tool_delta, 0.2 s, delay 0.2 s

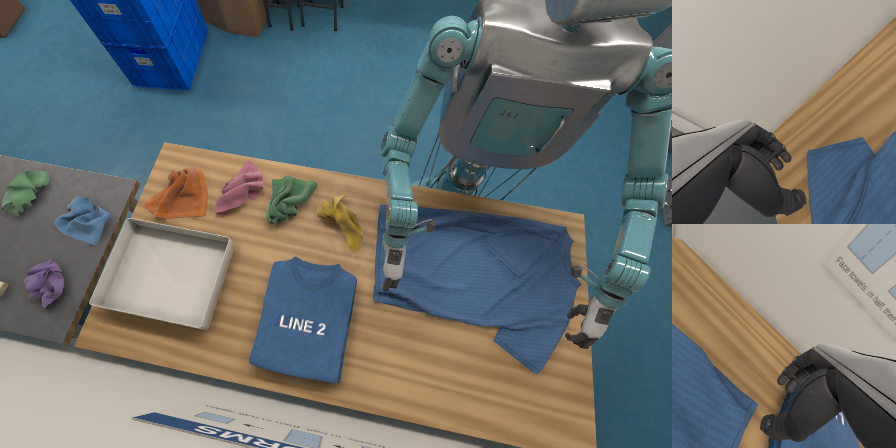R 151 1028 252, 0 100 1, -20 1 -98, 45, tips 15 17 124, 22 77 125, 4 77 125. L 634 1027 104, 0 100 0, 19 0 98, 40, tips 15 -19 124, 22 -74 125, 4 -74 125. Base. Camera 1982, -1 93 37, 100 1 0

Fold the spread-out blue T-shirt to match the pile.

R504542493500500500501t500500500i500500500m500500500 L512429494501500500501t500500500i500501500m500501500 B500500500
